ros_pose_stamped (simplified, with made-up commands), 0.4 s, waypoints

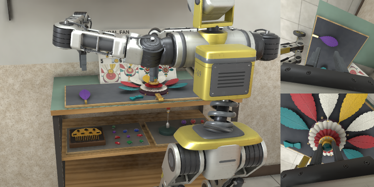R 461 93 79, 0 0 -100, 70 -72 0, 27. L 424 432 163, 1 0 -100, 99 10 1, 40. Base. Camera -1064 510 561, 92 -21 -34, -22 -98 1
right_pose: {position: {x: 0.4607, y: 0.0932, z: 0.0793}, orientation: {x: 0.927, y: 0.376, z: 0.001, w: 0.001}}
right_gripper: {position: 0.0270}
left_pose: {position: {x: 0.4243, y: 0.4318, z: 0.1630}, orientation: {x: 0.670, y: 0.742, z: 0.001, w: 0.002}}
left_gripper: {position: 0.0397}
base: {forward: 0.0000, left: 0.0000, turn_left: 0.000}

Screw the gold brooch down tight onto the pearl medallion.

right_pose: {position: {x: 0.4607, y: 0.0933, z: 0.0784}, orientation: {x: 0.998, y: -0.069, z: 0.001, w: 0.001}}
right_gripper: {position: 0.0191}
left_pose: {position: {x: 0.4243, y: 0.4318, z: 0.1629}, orientation: {x: 0.670, y: 0.742, z: 0.002, w: 0.002}}
base: {forward: -0.0002, left: 0.0000, turn_left: 0.000}
